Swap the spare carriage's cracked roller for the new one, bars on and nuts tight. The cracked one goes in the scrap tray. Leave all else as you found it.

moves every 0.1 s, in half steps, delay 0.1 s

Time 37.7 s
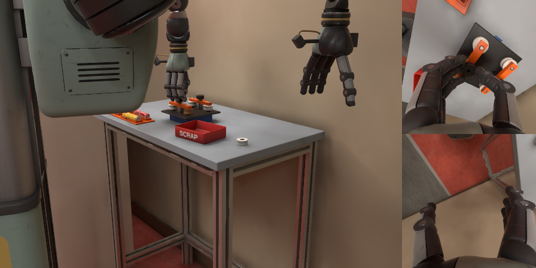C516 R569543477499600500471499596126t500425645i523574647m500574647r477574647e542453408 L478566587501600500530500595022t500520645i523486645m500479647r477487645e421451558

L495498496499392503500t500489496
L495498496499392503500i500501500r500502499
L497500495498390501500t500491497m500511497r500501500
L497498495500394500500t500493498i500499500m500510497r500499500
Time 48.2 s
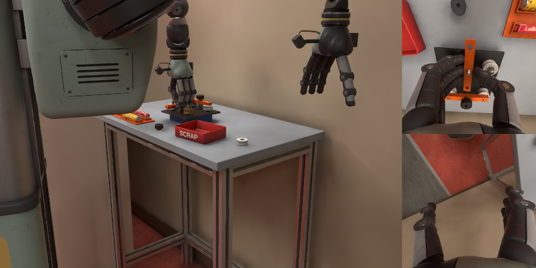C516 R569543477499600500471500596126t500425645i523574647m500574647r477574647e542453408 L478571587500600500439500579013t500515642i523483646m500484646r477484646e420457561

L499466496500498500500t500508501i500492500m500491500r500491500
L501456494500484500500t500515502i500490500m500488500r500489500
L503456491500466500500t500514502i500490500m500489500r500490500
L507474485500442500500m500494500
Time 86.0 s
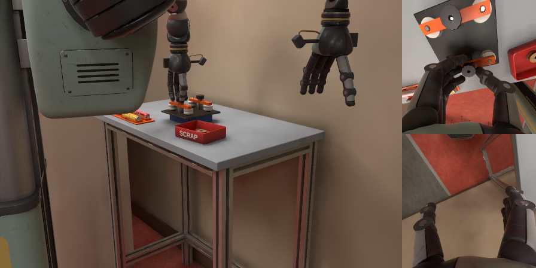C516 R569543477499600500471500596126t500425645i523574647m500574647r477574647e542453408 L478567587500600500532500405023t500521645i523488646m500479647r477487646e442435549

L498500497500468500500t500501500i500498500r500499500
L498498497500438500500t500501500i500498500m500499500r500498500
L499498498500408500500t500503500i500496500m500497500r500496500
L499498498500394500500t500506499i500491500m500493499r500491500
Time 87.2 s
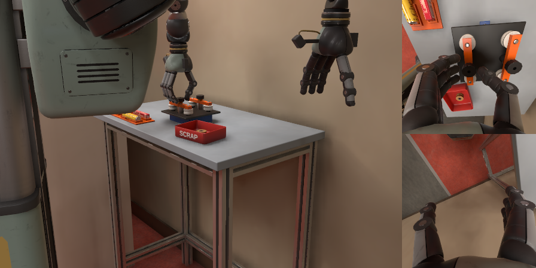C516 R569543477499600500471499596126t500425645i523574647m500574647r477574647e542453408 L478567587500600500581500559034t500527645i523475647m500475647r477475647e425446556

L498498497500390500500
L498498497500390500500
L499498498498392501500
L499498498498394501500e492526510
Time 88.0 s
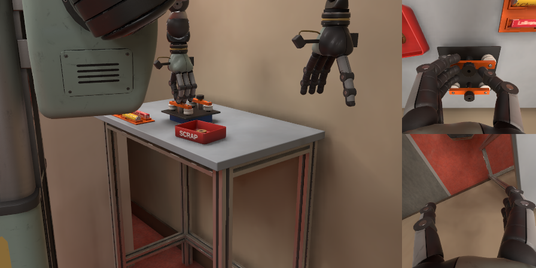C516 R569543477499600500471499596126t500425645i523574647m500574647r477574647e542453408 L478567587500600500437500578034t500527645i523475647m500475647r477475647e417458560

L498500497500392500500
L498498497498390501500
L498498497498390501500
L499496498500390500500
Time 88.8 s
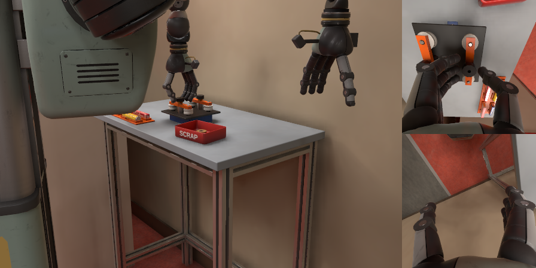C516 R569543477499600500471499596126t500425645i523574647m500574647r477574647e542453408 L478567587500600500420500441034t500527645i523475647m500475647r477475647e413468563

L499498498500400500500
L498498497500436500500
L499498496500478500500
hold
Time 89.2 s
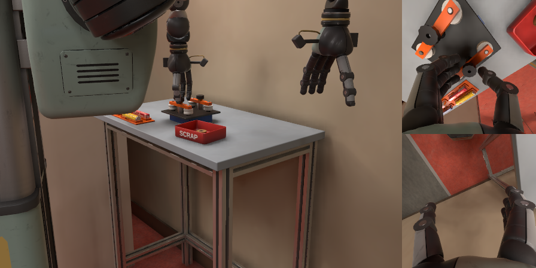C516 R569543477499600500471500596126t500425645i523574647m500574647r477574647e542453408 L478567587500600500484500401034t500527645i523475647m500475647r477475647e412470563

hold
Lt500497500i500502500m500503500r500502500
L499498498500502500500t500494500i500506500m500506500r500505500
L497498499500504500500t500494500
L496498498500512500500t500494500i500506500m500506500r500505500
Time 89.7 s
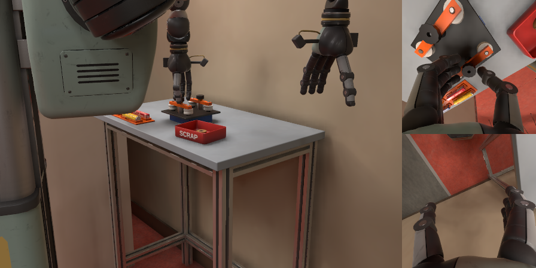C516 R569543477499600500471500596126t500425645i523574647m500574647r477574647e542453408 L478567587500600500486500401032t500525645i523476647m500476647r477476647e412471563

L498498497502548499500t500499499r500505500
L498498497502588499500t500484494i500507497m500508497r500506498e509484499
L498498497500606500500t500471486i500513494m500515494r500512495
L499498498500610500500t500468483i500514493m500518492r500513494
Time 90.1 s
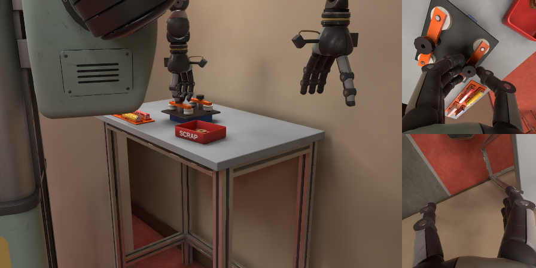C516 R569543477499600500471500596126t500425645i523574647m500574647r477574647e542453408 L478567587500600500452500412023t500521645i523484646m500480647r477483646e413468563

L501496502502612499500t500474487i500508497m500519493r500508497
L502496503502612499500t500478490i500503500m500522493
L504494502502612499500t500481492i500499502m500521493r500499501
L506494501501610497500t500484493i500497502m500517495r500497502
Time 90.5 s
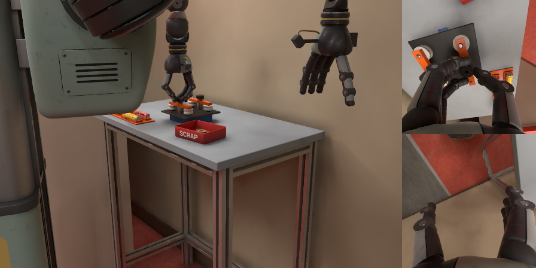C516 R569543477499600500471500596126t500425645i523574647m500574647r477574647e542453408 L477567587499600500403499476021t500516644i523496641m500477647r477494641e414465562

L504496499501610497500t500487495i500496502m500515496r500496502
L505496497502610499500t500490496i500495502m500513497r500495502
L505496497502614499500t500492497i500495502m500512497r500495502
L504496495500610500500t500494498i500496502m500510498r500495502e519476496
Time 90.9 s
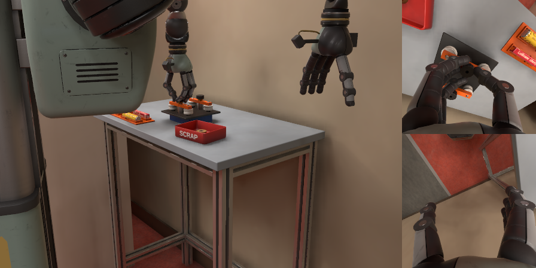C516 R569543477499600500471500596126t500425645i523574647m500574647r477574647e542453408 L477567587500600500417500555022t500517644i523492644m500478647r477490643e416461561

L502496496500612500500i500497501m500510497
L501496494502610499500m500511497
L501496494502612499500m500510497
L499496496502612499500i500499500
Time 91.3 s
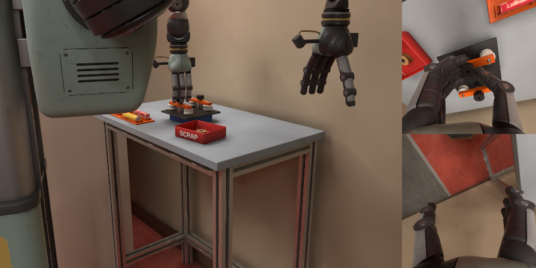C516 R569543477499600500471500596126t500425645i523574647m500574647r477574647e542453408 L478567587500600500484500599022t500519645i523488645m500479647r477486645e419455560

L499498496500610500500
L499496496500610500500e528472491
L498496494500610500500
L498496494500610500500t500490497i500501500m500511497
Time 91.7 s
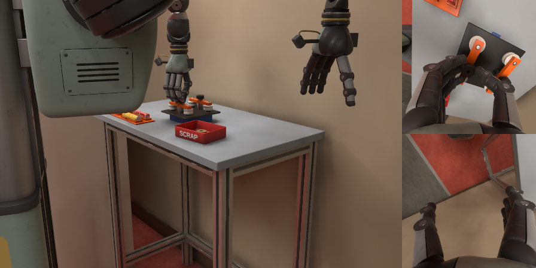C516 R569543477499600500472500596126t500425645i523574647m500574647r477574647e542453407 L478567587500600500554500584022t500519645i523487645m500479647r477486645e424449558

L497498495500612500500
L495498496502612499500
L495496496502612499500t500491497
L495496496500610500500t500492497i500499500m500510497e537476487
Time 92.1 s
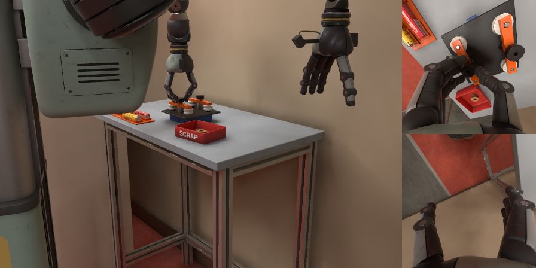C516 R569543477499600500471500596126t500425645i523574647m500574647r477574647e542453407 L478567587500600501600500507022t500519645i523488645m500479647r477486645e429443555

L496498498500608500500t500493497m500508497r500499500
L496498498500610500500t500494498
L496496498500610500500i500499500m500509497
L496496498500602500500t500490497i500501500m500511497r500501500
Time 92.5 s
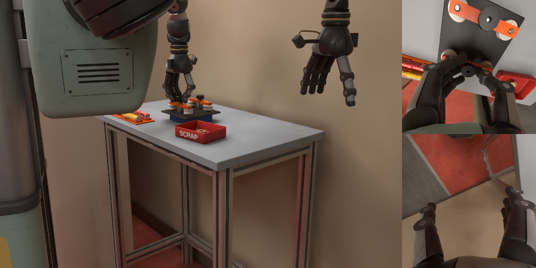C516 R569543477499600500471500596126t500425645i523574647m500574647r477574647e542453408 L478567587500600500573500431023t500519645i523487645m500479647r477485645e436438552

L497496499502564499500t500487495i500503499m500512496r500503499
L497496499502526499500m500513496
hold
Lt500489496
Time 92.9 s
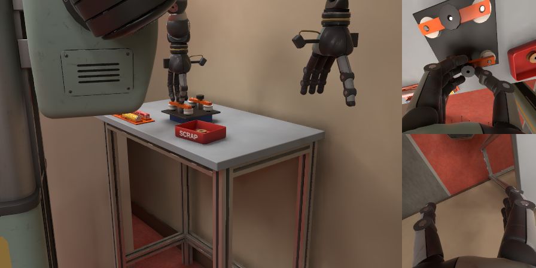C516 R569543477499600500471499596126t500425645i523574647m500574647r477574647e542453408 L478567587500600500531500405022t500519645i523489645m500479647r477487645e441435550

Lt500492497m500510497
L497496499500496500500t500497499m500503499
L497498499500492500500t500501500i500499500m500499500r500499500
L497498499500484500500
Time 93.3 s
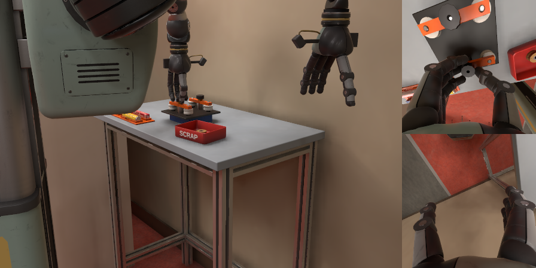C516 R569543477499600500471500596126t500425645i523574647m500574647r477574647e542453408 L478567587500600500531500405023t500519645i523490644m500479647r477488645e441435550

L497498499500468500500i500498500m500499500r500498500
L497498499500436500500t500501500i500498500m500499500r500498500
L500498500500408500500t500502500i500496500m500497500r500496500
L500498500500394500500t500506500i500490501m500494500r500492501
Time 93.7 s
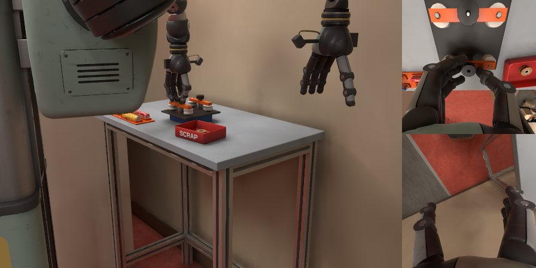C516 R569543477499600500471499596126t500425645i523574647m500574647r477574647e542453408 L478567587500600500562500422027t500522645i523488644m500477647r477486645e438437551

L499498498500390500500t500506499i500490501m500496499r500491501
L498498497500390500500t500504499i500492501m500499499r500493501e476522514
L498496497500392500500i500495501m500502499r500496501
L499496496501390502500i500497501
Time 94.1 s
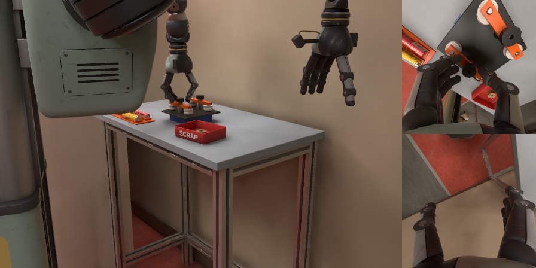C516 R569543477499600500471500596126t500425645i523574647m500574647r477574647e542453408 L478567587500600500600500492036t500527645i523478645m500474646r477477646e431441554

L499498496500390500500t500499500m500501500r500498501
L499498498500394500500
L497498499498392501500
L499498498498392501500
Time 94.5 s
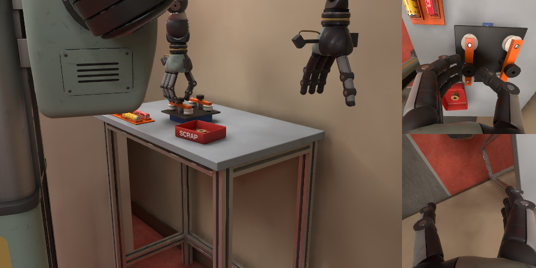C516 R569543477499600500471499596126t500425645i523574647m500574647r477574647e542453408 L478567587500600500575500566034t500527645i523476646m500475646r477475647e425447557

L499498496500390500500
L498498497500390500500
L498498497500392500500
L498498497498390501500e492526510
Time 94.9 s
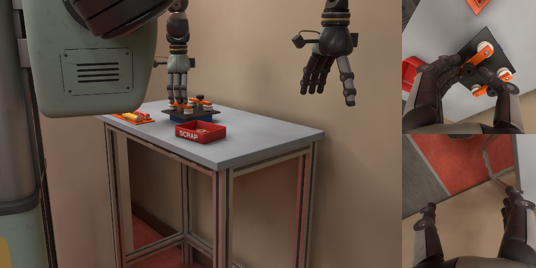C516 R569543477499600500471499596126t500425645i523574647m500574647r477574647e542453408 L478567587500600500502500600034t500526645i523476646m500475646r477475647e420453559

L499498498498392501500
L499496498500392500500
L498498497500392500500
L498498497500390500500
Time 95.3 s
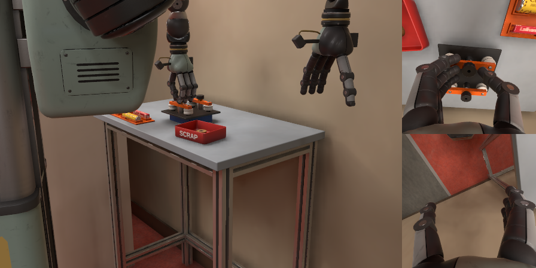C516 R569543477499600500471499596126t500425645i523574647m500574647r477574647e542453408 L478567587500600500437500578034t500526645i523476646m500475646r477475647e417459561

L498498497498390501500
L498496497498390501500
L499498498500394500500
L499498498500390500500
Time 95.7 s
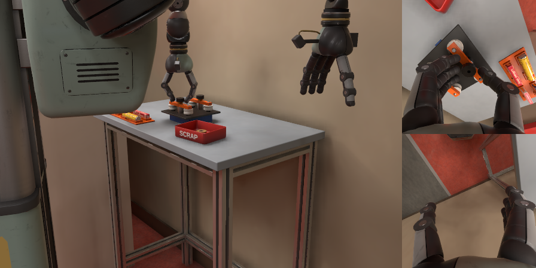C516 R569543477499600500471499596126t500425645i523574647m500574647r477574647e542453408 L478567587500600500400500508034t500526645i523476646m500475646r477475647e415464562

L498498497500392500500
L498496497500392500500
L498498497500392500500
L498498497498392501500
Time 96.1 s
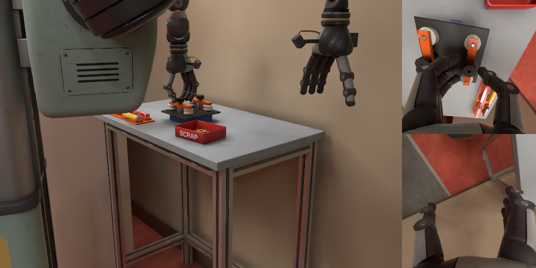C516 R569543477499600500471499596126t500425645i523574647m500574647r477574647e542453408 L478567587500600500426500433034t500526645i523476646m500475646r477475647e413468563

L499498498500400500500
L499498498500436500500
L498498497500476500500
hold
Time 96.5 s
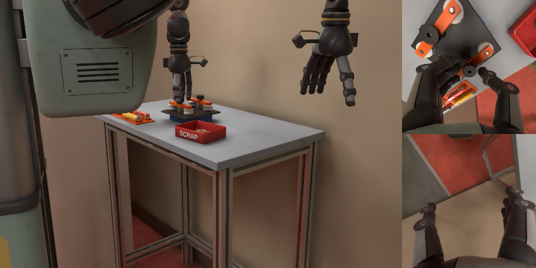C516 R569543477499600500471500596126t500425645i523574647m500574647r477574647e542453408 L478567587500600500486500401034t500526645i523476646m500475646r477475647e412471563

hold
Lt500499500i500501500m500501500r500502500
L498496497500504500500t500496500i500504500m500504500r500505500
Lr500505500
L499498496502512499500t500496500i500504500m500504500r500505500
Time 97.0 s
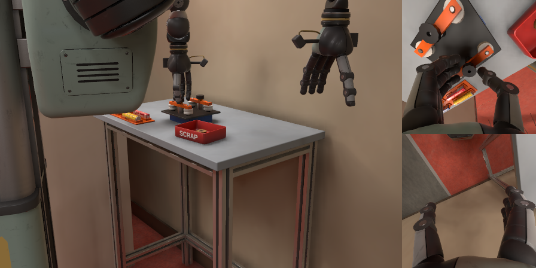C516 R569543477499600500471500596126t500425645i523574647m500574647r477574647e542453408 L478567587500600500485500401032t500525644i523477646m500476646r477477647e412471563

L501498497502548499500t500496500i500504500m500504500r500505500
L499498498500588500500t500496500i500504500m500504500
L496498498500606500500t500499500i500499500m500499500r500501500e509486499
L498498497502608499500t500485495i500506498m500507498r500507498
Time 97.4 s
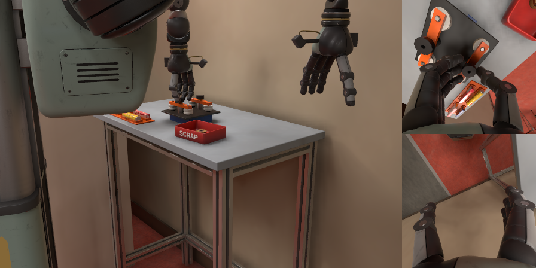C516 R569543477499600500471499596126t500425645i523574647m500574647r477574647e542453408 L478567587500600500452500413025t500522645i523482646m500480647r477483647e413469563

L499498498502612499500t500471485i500514494m500515494r500514494
L499496498502612499500t500464478i500519492m500522491r500519491
L502496499502612499500t500468481i500513495r500513494
L506494501502612499500t500472485m500526491r500506498
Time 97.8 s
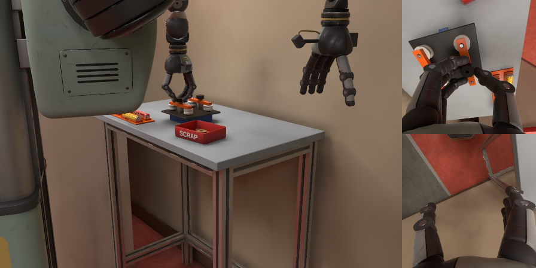C516 R569543477499600500471500596126t500425645i523574647m500574647r477574647e542453408 L477567587500600500406500465021t500517643i523490643m500478647r477492643e414465562

L509494499500610500500t500478489i500500502m500526492r500500502
L508494497500612500500t500481491i500497503m500521494r500496503
L507494495502612499500t500484493i500495503m500518495r500495503e517476496
L505494494502612499500t500488496i500494503m500515496r500494503e518472495
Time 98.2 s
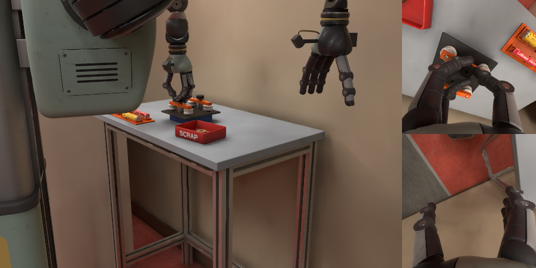C516 R569543477499600500471500596126t500425645i523574647m500574647r477574647e542453408 L477567588500600500416500554021t500515643i523498641m500477647r477499641e416461561

L504494492502612499500t500492497i500493502m500513496r500493502
L503496491500612500500t500494498i500493502m500511497r500494502
L502496492500612500500t500496499i500494502m500509498r500494502
L500496493500614500500t500494498m500509497
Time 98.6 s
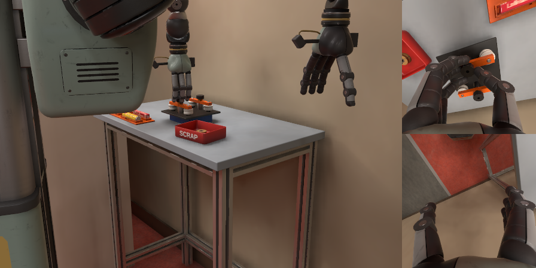C516 R569543477499600500472500596126t500425645i523574647m500574647r477574647e542453407 L478567588500600501473499596022t500518644i523492644m500478647r477493643e419455560

L498498494502610499500t500490496i500499500m500510497r500499500
L499498496500612500500
L498496494500612500500t500489496i500502499m500511497r500502499e530472491
L497496495500612500500t500487495i500503499m500512496r500503499
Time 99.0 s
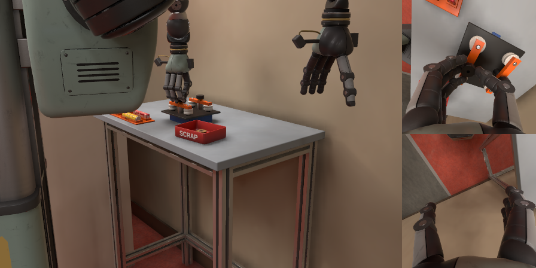C516 R569543477499600500472500596126t500425645i523574647m500574647r477574647e542453407 L478567587500600500561500579022t500519645i523488645m500479647r477489645e423450558

L497496495500612500500t500486494m500513496
L497496495500612500500t500486495
L495498496502608499500t500487495
L495496496502610499500t500488496
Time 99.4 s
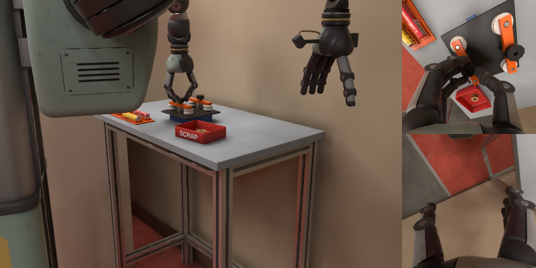C516 R569543477499600500471500596126t500425645i523574647m500574647r477574647e542453407 L478567587500600500600500507022t500518644i523490644m500479647r477492644e429444555

L495496496500612500500t500489496i500499500r500499500e539474486
L494498499500612500500t500490497m500512497r500499501
L494496499500612500500t500491497i500499501
L494496499502602499500i500499501r500499501
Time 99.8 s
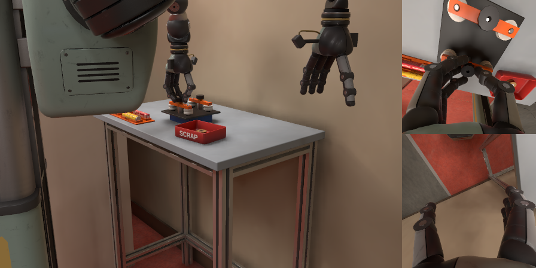C516 R569543477499600500471500596126t500425645i523574647m500574647r477574647e542453408 L478567587500600500580500440022t500518645i523490644m500479647r477492644e436438552

L497498499502566499500t500492497i500499501m500511497r500499500
L497498499500524500500t500493498i500498501m500509498r500498501
Lt500495499m500508498
Li500498501r500498501
